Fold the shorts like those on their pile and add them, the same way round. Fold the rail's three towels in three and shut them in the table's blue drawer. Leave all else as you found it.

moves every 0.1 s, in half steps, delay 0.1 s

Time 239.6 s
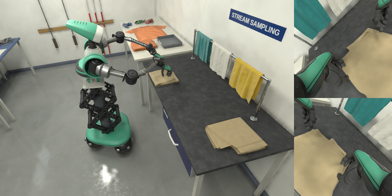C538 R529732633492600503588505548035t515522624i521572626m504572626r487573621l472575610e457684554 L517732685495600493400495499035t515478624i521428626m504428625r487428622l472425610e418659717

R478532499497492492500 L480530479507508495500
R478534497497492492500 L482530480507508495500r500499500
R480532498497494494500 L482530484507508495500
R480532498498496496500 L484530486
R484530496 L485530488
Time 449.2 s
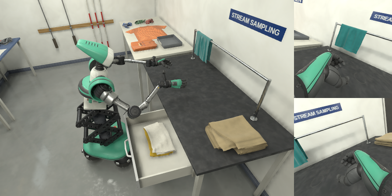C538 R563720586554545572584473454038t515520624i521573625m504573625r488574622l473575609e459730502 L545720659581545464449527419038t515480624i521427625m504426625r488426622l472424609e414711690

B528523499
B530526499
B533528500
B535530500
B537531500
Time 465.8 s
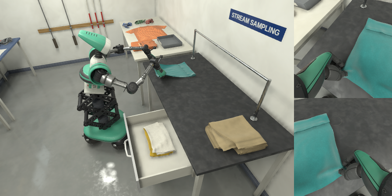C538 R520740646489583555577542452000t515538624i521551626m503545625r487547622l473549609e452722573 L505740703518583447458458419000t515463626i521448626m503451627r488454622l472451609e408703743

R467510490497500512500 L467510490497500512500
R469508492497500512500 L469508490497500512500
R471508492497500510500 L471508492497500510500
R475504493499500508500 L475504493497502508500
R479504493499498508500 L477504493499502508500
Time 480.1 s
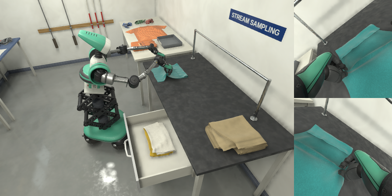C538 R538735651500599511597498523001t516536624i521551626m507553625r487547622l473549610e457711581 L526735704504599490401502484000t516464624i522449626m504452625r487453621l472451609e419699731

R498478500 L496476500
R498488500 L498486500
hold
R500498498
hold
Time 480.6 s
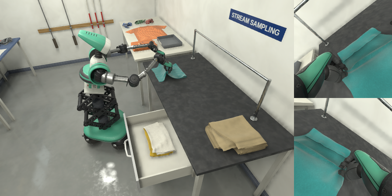C538 R537731651499599511597498523001t516536624i521551626m507553625r487547622l473549610e457709581 L526730704503599490401502484000t516463624i522449626m504452625r487453621l472451609e420697731

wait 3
R498486500 L500486500500498498500
R498470500500500498500 L498470500500498496500
R496456500500500496500 L496456500500498496500
R496454498500500496500 L494454497500498496500e497476506
R496450498500500496500 L494450497500498496500
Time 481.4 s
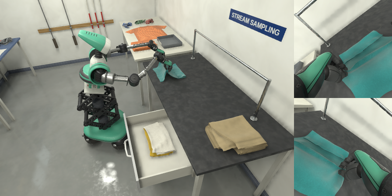C538 R537725651501599511597497523001t516536624i521551626m507553625r487547622l473549610e458707581 L526725704505599490402504483000t516463624i522449626m504452625r487453621l472451609e419695732

R494446497501500494500 L494446497501500494500
R492442497501500494500 L493440495501500494500
R491438495501498494500e505472493 L491438495501498494500
R489436495501498494500 L489434495503498494500
R489434493501500494500 L487434492503498494500
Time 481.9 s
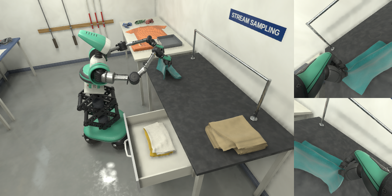C538 R536711651506599512597492523001t516536624i521551626m507553625r487547622l473549610e459701580 L524711703510599491402509481000t516463624i522449626m504452625r487453621l472451609e419689733

R489432493503500494500 L487432492501498492500m502511494
R487430492503498492500 L485432492501498492500
R483426492501498492500 L481426492501498492500e494466503
R479422489501500492500 L477422487501498494500i496526486
R474416485503500494500i497475487 L472416482501498494500
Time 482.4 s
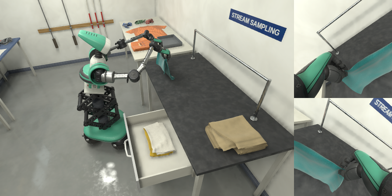C538 R533694649512598513596485524001t516536624i521551626m508553625r487547622l473549610e459695579 L521693701517598493403515480000t516463624i522449626m502452624r487453621l472451609e417683734

R470416480503500494500 L468416480501498492500
R464416478501500492500 L464416478503498492500
R460422477501500492500 L460424477503498492500
R459436475503498492500e497476475 L457434473501498492500
R457452475503498494500 L455450474501498494500
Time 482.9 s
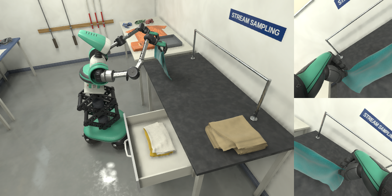C538 R525672644519597515595478523001t516536624i522551626m508553625r487547622l473549610e459687576 L513672696524597495405522478000t516463624i522448626m502452625r487453621l472451609e416674733

R455472474500500496500 L453472474500498496500e484482512
R455488474500500496500 L453488474500500496500
R455496474 L453498474
R451500474 L451500472
R449502474 L449500474
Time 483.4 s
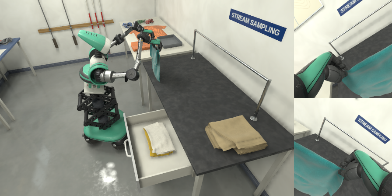C538 R514665637523596517594473523001t516537624i522551626m508553626r487547622l473549610e458687568 L501665689529596495406527477000t516463624i522448626m502452625r487453621l472451609e412671737

R447502473 L447502473
R447502473 L447502473
R447504473e489498460 L449504474
R449506476e484488452 L451506474e491494507
R451506476e482486451 L451506474
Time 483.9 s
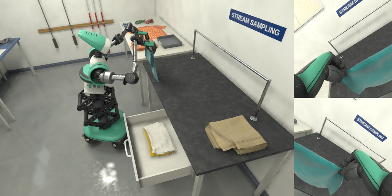C538 R500666630523596517594473523001t516537624i522551626m508553626r487547622l473549610e456689560 L487666683529596495406527477000t516463624i522448626m502452625r487453621l472451609e409672740

R452506478e479486453 L453506476
R456508479e479486457 L456508479
R460506481e479484461 L462508481
R466508484e483492472 L468508484
R479506489e492498487 L479504489
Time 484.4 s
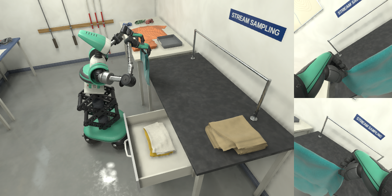C538 R488668625523596517594474523001t516537624i522551626m508553626r487547622l473549610e450686548 L476668677529596495406527477000t516463624i522448626m502452625r487453621l472451609e407671741

Re497498496
L500500500
hold
hold
hold
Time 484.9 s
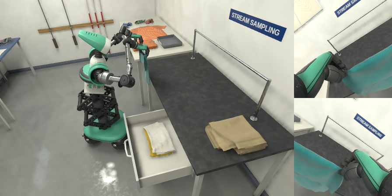C538 R486669623522596517594474523001t516537624i522551626m508553626r487547622l473549610e449686545 L473669676528596495406526477000t516463624i522448626m502452625r487453621l472451609e407671741

hold
hold
hold
hold
hold
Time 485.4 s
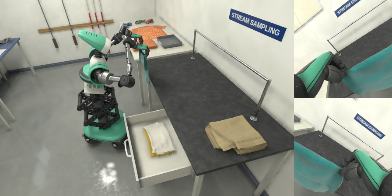C538 R486669623522596517594474523001t516537624i522551626m508553626r487547622l473549610e449686545 L473669676528596495406526477000t516463624i522448626m502452625r487453621l472451609e407671741

hold
hold
hold
hold
hold
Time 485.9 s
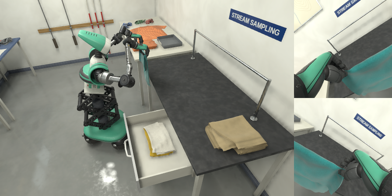C538 R486669623522596517594474523001t516537624i522551626m508553626r487547622l473549610e449686545 L473669676528596495406526477000t516463624i522448626m502452625r487453621l472451609e407671741

hold
hold
hold
hold
hold
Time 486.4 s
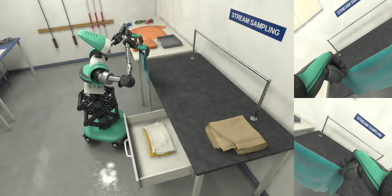C538 R486669623522596517594474523001t516537624i522551626m508553626r487547622l473549610e449686545 L473669676528596495406526477000t516463624i522448626m502452625r487453621l472451609e407671741

hold
B499497500
B498492500
B497486500
B496482500
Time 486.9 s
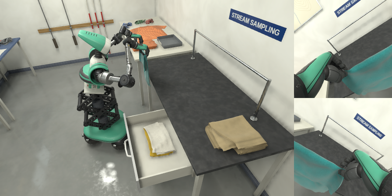C538 R486669623522596516594474523001t516537624i522551626m508553626r487547622l473549610e449686544 L473669675528596495406526477000t516463624i522448626m502452625r487453621l472451609e407671740

B495477501
B494473501
B493468501
B492464500
B491460500
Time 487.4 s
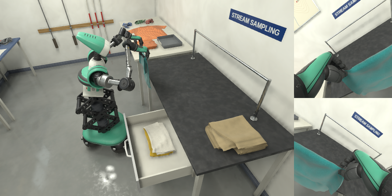C538 R486669610522596517594474523001t516537624i522551626m508553626r487547622l473549610e450686531 L474669662528596495406526477000t516463624i522448626m502452625r487453621l472451609e407671727

B491456501
B490452501
B489449501
B488447501
B488444501
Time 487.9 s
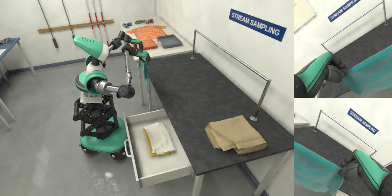C538 R487669586522596517594474524001t516537624i522551626m508553626r487547622l473549610e451686507 L474669638528596495406526477000t516463624i522448626m502452625r487453621l472451609e408671703

B487442501
B487440501
B487439501
B487438501
B486437501
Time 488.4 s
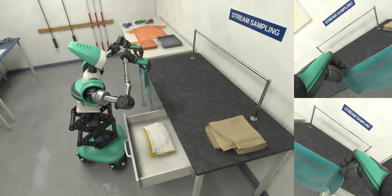C538 R488669555522596517594474524001t516537624i522551626m508553626r487547622l473549610e452686477 L475669607528596495406526477000t516463624i522448626m502452625r487453621l472451609e409671672

B486437501
B486437501
B487437501
B487438501
B487440501
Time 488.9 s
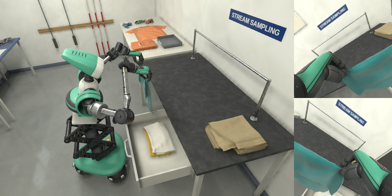C538 R489669522522596517593474524001t516537624i522551626m508553626r487547622l473549610e454686443 L476668574528596496407526476000t516463624i522448626m502452625r487453621l472451609e409671639

B487442501
B488443501
B489446501
B489449501
B489452500
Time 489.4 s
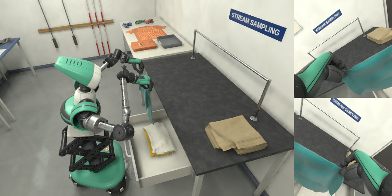C538 R491669491522596517593474525001t516537624i522551626m508553626r487547622l473549610e455686413 L478668543528596496407526476000t516463624i522448626m502452625r487453621l472451609e410671608

B490455500
B491459501
B492463501
B493467501
B494472500
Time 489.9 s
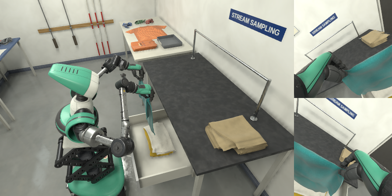C538 R492669468522596517593474525001t516537624i522551626m508553626r487547622l473549610e457686390 L479668520528596496407526476000t516463624i522448626m502452625r487453621l472451609e411671585

B495476500
B496481500
B497485501
B498491500
B499496500
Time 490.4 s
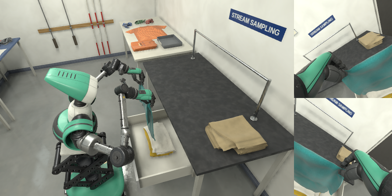C538 R493669456522596517593474525001t516537624i522551626m508553626r487547622l473549610e457686378 L479669508528596496407526476000t516463624i522448626m502452625r487453621l472451609e412671573

hold
hold
hold
hold
hold
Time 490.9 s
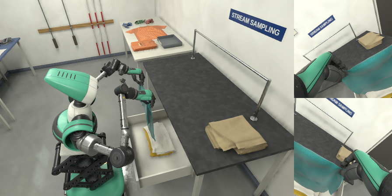C538 R493669456522596517593474525001t516537624i522551626m508553626r487547622l473549610e457686377 L479669508528596496407526476000t515463624i522448626m502452625r487453621l472451609e412671572

hold
hold
hold
hold
hold
